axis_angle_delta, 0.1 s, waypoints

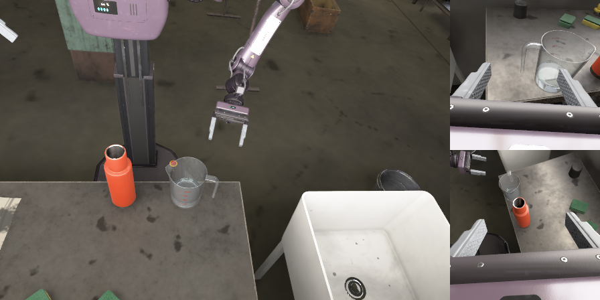R 495 -183 541, 17 72 -68, 97 -24 -1, 110. L 388 341 182, 90 -22 -37, -23 -97 3, 92. Camera 1054 153 944, -62 18 -76, 10 98 15

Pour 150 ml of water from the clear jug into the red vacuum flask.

right position: 0.0 -0.1 0.0
left position: -0.1 0.0 0.2; rotation: -0.82 0.47 -0.33 0.6; gripper: 11.0
